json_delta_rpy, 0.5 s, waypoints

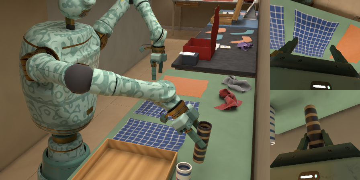R 714 -222 963, 70 0 -72, 9 99 9, 44. L 389 325 982, 0 0 -100, 0 100 0, 110. Base. Camera 807 -1144 1512, -32 87 -38, 94 35 0

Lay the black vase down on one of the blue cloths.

{"right": {"position": {"x": -91.1, "y": 74.7, "z": 6.4}, "rotation": {"roll": 16.5, "pitch": 21.6, "yaw": -16.6}, "grip": 0.31}, "left": {"position": {"x": -0.3, "y": 0.2, "z": 0.2}, "rotation": {"roll": 0.0, "pitch": -0.1, "yaw": 0.0}}, "base": {"forward": -0.1, "left": 0.0, "turn_left": 0.0}}
